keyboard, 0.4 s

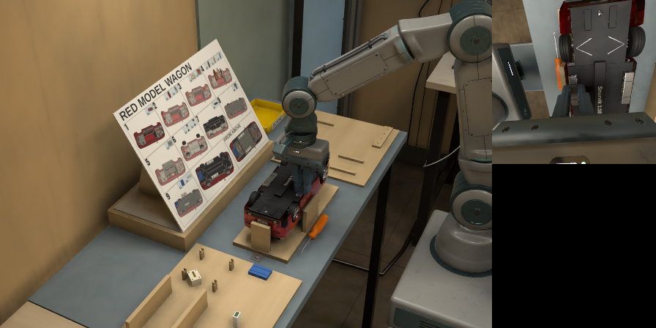R 113 871 1173, 6 100 -3, -88 6 47, 12. Camera 983, -1 57 82, 100 2 0

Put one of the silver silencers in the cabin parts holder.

> a1 r2 w1 k3 l6 x12
